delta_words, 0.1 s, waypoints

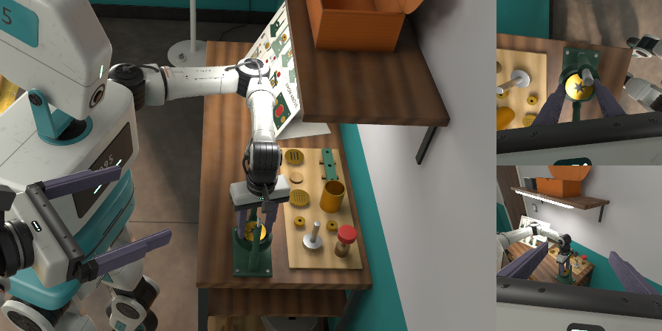R -123 619 488, 74 27 62, 63 7 -78, 128. L 89 1051 768, 0 100 1, -96 0 -28, 59. Base. Camera 1154, 5 73 68, 100 -7 0

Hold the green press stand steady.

R down 1 L down 4 tipaway 0 close 5 B500500500
